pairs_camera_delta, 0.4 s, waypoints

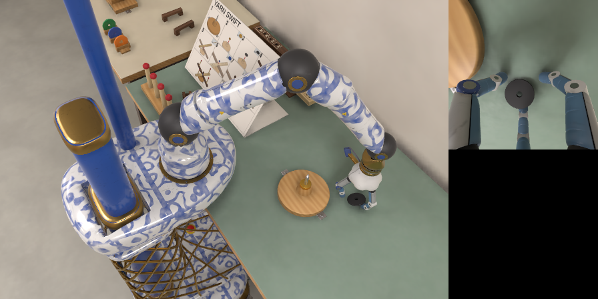R 403 138 1232, 1 58 81, 100 6 -5, 61, tips 0 -39 147, 33 19 147, -33 19 147. Base. Camera 1103, -2 -59 -81

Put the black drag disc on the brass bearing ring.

position x=+0 y=-1 z=+0 grip=+7 thumb thumb_x=+0 thumb_y=-4 thumb_z=+0 index index_x=+4 index_y=+3 index_z=+0 middle middle_x=-4 middle_y=+2 middle_z=+0 | base forward=+0 left=+0 turn_left=+0.0
